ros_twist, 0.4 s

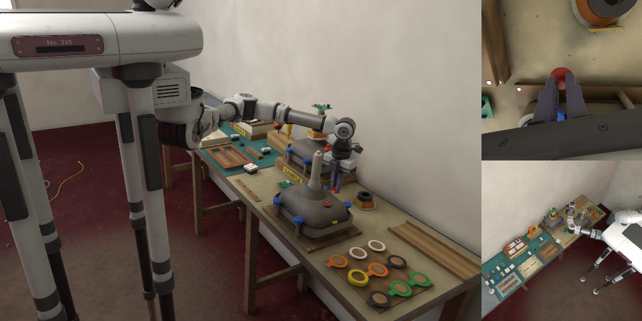R 793 -63 856, -1 -1 -100, 26 -97 1, 11. Base. Camera -27 -864 1470, 42 80 -43, 89 -46 2

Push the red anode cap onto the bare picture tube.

twist: {linear: {x: -0.051, y: -0.107, z: 0.214}, angular: {x: 0.01, y: 0.00, z: 0.30}}
gripper: {position: 0.000}
cmd_vel: {linear: {x: 0.000, y: 0.000}, angular: {z: 0.000}}
